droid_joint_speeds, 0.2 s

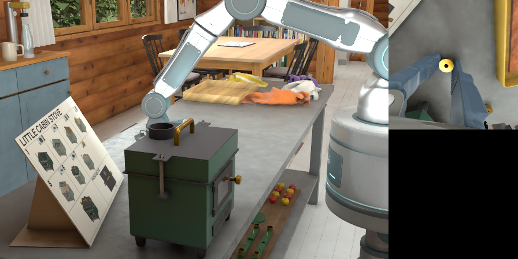R joints 5 65 81 0 34 -131, 663 -51 14, 1 -1 -100, -80 -61 0, 29. Torso joints 241. Base. Camera 479 1291 590, 5 -96 -29, -100 -5 0

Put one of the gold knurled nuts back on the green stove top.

[0.00, -0.01, 0.00, 0.01, 0.01, -0.01, 1.00, 0.000, 0.000, 0.000, 0.00]
